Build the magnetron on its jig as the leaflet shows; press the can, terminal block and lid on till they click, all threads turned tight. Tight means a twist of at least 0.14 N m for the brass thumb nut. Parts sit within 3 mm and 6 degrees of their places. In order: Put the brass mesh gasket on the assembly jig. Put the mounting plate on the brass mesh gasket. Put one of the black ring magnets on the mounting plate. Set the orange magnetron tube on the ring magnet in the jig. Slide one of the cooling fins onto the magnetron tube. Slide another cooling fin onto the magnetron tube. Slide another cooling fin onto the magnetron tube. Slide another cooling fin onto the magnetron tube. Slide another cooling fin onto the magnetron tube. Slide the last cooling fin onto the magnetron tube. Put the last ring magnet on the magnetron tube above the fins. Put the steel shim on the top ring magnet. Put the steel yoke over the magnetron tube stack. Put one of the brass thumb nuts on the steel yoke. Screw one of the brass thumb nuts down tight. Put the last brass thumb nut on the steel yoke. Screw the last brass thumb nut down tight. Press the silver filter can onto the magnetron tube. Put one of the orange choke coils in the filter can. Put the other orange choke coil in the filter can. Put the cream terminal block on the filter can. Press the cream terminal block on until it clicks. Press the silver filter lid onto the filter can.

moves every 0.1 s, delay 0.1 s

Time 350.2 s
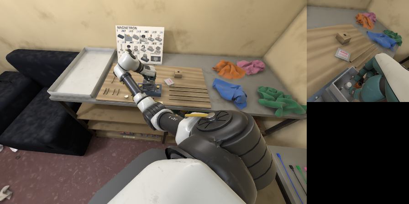C553 R498630401502599517596493526007t515530625i516560625m506543574r491540565l479539560e507610318 E459553

R502498498504504503500t499501499
R501498497t500503499
R500499496
R499499496t500502500
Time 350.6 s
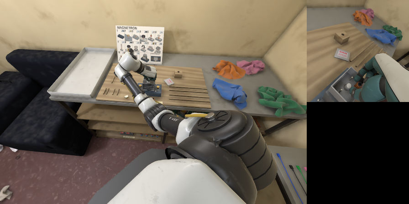C553 R498630400500598520597495523004t515532624i516560625m506543574r491540565l479539560e507611317 E459553

hold
R498498498t500502500i500498500m500500499l500500499
R497498498t500503499i501496499m500500497r499500498l500500498
R497498498t500503499r499500497l500500497
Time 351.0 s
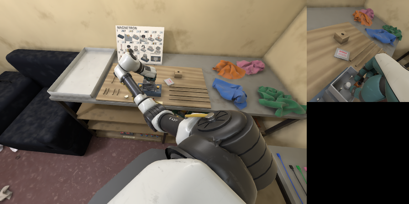C553 R498630400500598520597495523002t516535624i516559625m506543573r490540565l479539559e507611317 E459553

R497498499t500498500i500502500m500500501r500500501l500500501
R497498499t499497501r500500502
R497498499i499504501l500500502
Ri499502501
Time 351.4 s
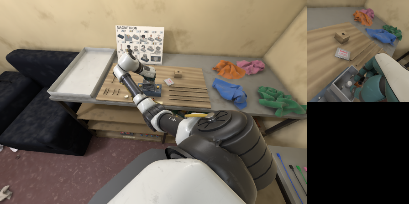C553 R497630400500598520597495523003t515534624i516561625m506543574r490540566l479539560e506611317 E459553

hold
Ri500499500
hold
hold
